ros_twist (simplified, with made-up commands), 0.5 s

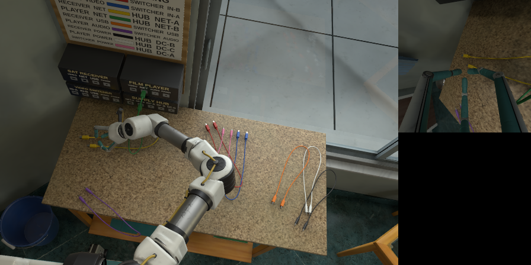R 572 73 130, 12 62 -77, -19 -75 -63, 17, tips 0 -15 199, 13 7 200, -13 8 199. Base. Camera 17 -293 1419, 45 -3 -89, 11 -99 8

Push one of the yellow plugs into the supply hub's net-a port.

twist: {linear: {x: -0.011, y: -0.007, z: -0.093}, angular: {x: 0.14, y: -0.04, z: 0.19}}
gripper: {position: 0.017}
thumb: {thumb_x: 0.000, thumb_y: 0.000, thumb_z: 0.000}
index: {index_x: 0.000, index_y: 0.000, index_z: 0.000}
middle: {middle_x: 0.000, middle_y: 0.000, middle_z: 0.000}
cmd_vel: {linear: {x: 0.000, y: 0.000}, angular: {z: 0.000}}
